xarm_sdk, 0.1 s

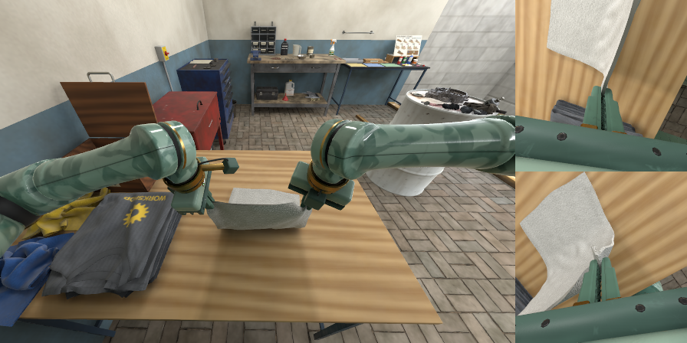R 409 -122 1046, 26 1 -96, -42 -90 -13, 4. L 415 121 1041, 26 -9 -96, -96 1 -26, 3. Base. Head 0 42. Camera 147 0 1388, 74 0 -67, 0 -100 0
right.set_servo_cartesian([408.7, -122.4, 1046.2, -172.6, -13.5, -26.7])
right.set_gripper_position(31)
left.set_servo_cartesian([414.7, 121.2, 1040.8, -164.6, -4.6, -91.9])
left.set_gripper_position(23)
base.move(0.0, 0.0, 0.0)
head.move(-0.1, 41.9)

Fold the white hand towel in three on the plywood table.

right.set_servo_cartesian([388.6, -122.4, 1023.1, -175.7, -7.2, -26.1])
right.set_gripper_position(21)
left.set_servo_cartesian([394.7, 121.2, 1017.6, -171.6, -4.8, -91.3])
left.set_gripper_position(24)
head.move(-0.1, 42.0)
